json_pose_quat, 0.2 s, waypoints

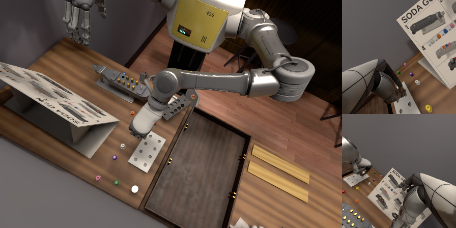R 514 -258 374, 0 0 -100, 100 0 0, 104, tips 9 -10 133, 25 112 135, 7 113 135, -11 113 131. L 679 -33 146, 0 0 -100, -98 21 0, 0, tips 17 -39 134, 17 -61 135, 7 -48 69, -11 -46 61. Base. Camera 882 40 766, -46 1 -89, -34 92 19
{"right": {"position": [0.514, -0.258, 0.374], "rotation": [0.002, -0.707, -0.707, 0.001], "gripper": 0.104, "thumb": [0.009, -0.010, 0.133], "index": [0.025, 0.112, 0.135], "middle": [0.007, 0.113, 0.135], "ring": [-0.011, 0.113, 0.131]}, "left": {"position": [0.679, -0.033, 0.146], "rotation": [0.001, -0.629, 0.777, -0.001], "gripper": 0.000, "thumb": [0.017, -0.039, 0.134], "index": [0.017, -0.061, 0.135], "middle": [0.007, -0.048, 0.069], "ring": [-0.011, -0.046, 0.061]}, "base": [0.000, 0.000, 0.000]}

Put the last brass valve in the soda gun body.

{"right": {"rotation": [0.001, -0.707, -0.707, 0.001]}, "left": {"position": [0.637, -0.068, 0.158], "rotation": [-0.003, -0.595, 0.804, 0.000], "thumb": [0.018, -0.056, 0.128], "index": [0.020, -0.044, 0.128], "middle": [0.007, -0.048, 0.067], "ring": [-0.011, -0.046, 0.060]}}
